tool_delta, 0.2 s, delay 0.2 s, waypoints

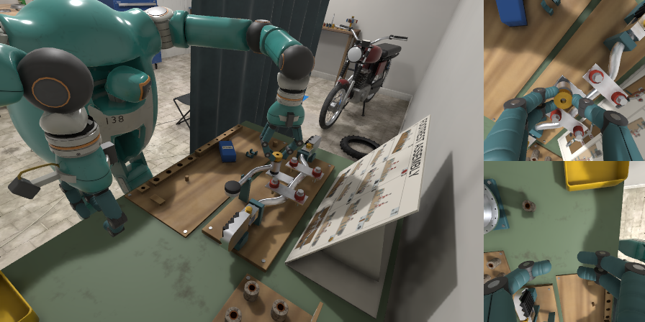R -202 353 300, 0 100 1, -80 -1 60, 34, tips 0 -26 130, 12 25 131, -12 25 130. L 132 376 582, 0 100 -1, 100 0 8, 17, tips 0 18 145, 12 -16 146, -12 -17 146. Base. Camera 1346, 5 57 82, 100 -9 0

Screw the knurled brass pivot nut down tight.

R501501500t500500499i500500500m500500500 L500500500500500610486t500478490i500516494m500518493 B500500500
